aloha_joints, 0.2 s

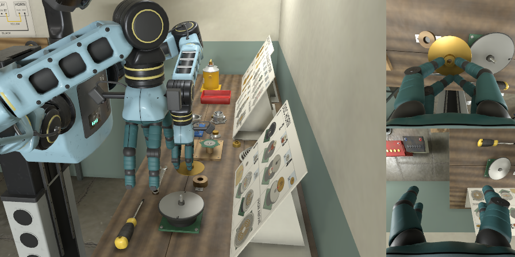R joints -11 108 42 109 -62 112 123, 360 -364 351, 0 0 -100, 0 100 0, 112, tips 19 -66 131, 19 66 131, -19 66 131, -19 -66 131. L joints 108 23 -108 119 -80 73 4, 343 30 118, 0 1 -100, 5 -100 -1, 16, tips 19 15 131, 19 -18 131, -19 0 128, -19 13 129. Torso joints 705. Base. Camera 504 -878 644, -13 90 -41, 99 13 -3
[1.885, 0.410, -1.891, 2.083, -1.405, 1.280, 0.077, 0.15, 0.019, 0.015, 0.131, 0.019, -0.018, 0.131, -0.019, 0.000, 0.128, -0.019, 0.013, 0.129, -0.190, 1.877, 0.741, 1.902, -1.079, 1.949, 2.143, 1.00, 0.019, -0.066, 0.131, 0.019, 0.066, 0.131, -0.019, 0.066, 0.131, -0.019, -0.066, 0.131, 0.705, 0.000, 0.000, 0.000]

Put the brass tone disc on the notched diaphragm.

[1.847, 0.159, -1.837, 1.900, -1.377, 1.281, 0.152, 0.01, 0.019, 0.007, 0.128, 0.019, -0.007, 0.127, -0.019, 0.003, 0.126, -0.019, 0.009, 0.127, -0.189, 1.877, 0.741, 1.901, -1.077, 1.949, 2.143, 1.00, 0.019, -0.066, 0.131, 0.019, 0.066, 0.131, -0.019, 0.066, 0.131, -0.019, -0.066, 0.131, 0.705, 0.000, 0.000, 0.000]
